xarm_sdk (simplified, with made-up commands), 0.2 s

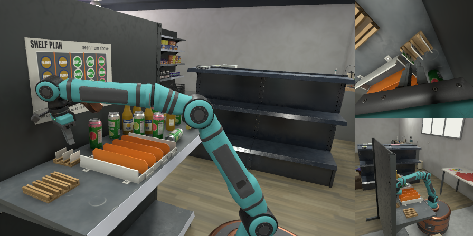R 820 322 97, -9 -21 -97, 92 -39 0, 13. Base. Camera 98 1011 460, 34 -90 -26, -93 -36 4
arm.set_servo_cartesian([820.0, 321.7, 97.1, -179.8, 13.2, 66.8])
arm.set_gripper_position(104)
base.move(0.0, 0.0, 0.0)

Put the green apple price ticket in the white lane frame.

arm.set_servo_cartesian([818.8, 323.6, 94.2, -179.7, 13.2, 69.3])
base.move(0.0, 0.2, 0.0)
